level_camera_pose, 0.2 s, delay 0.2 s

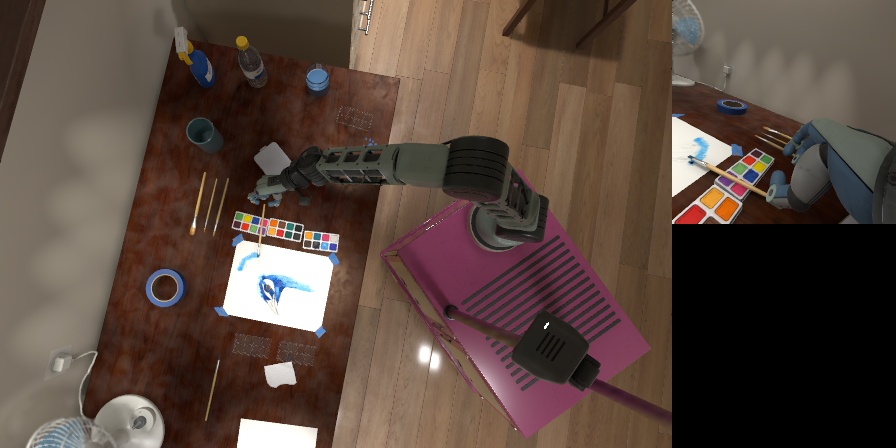R -214 1116 163, -32 83 -44, -94 -31 11, 13, tips 14 21 91, 14 57 92, 5 36 63, -9 33 55, -18 33 50. Camera 1196, 0 100 9, 100 0 0
R446779291468583456406469511013t500500500i500500500m500500500r500500500l500500500

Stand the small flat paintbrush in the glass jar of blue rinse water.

R443788290467583456406469511013
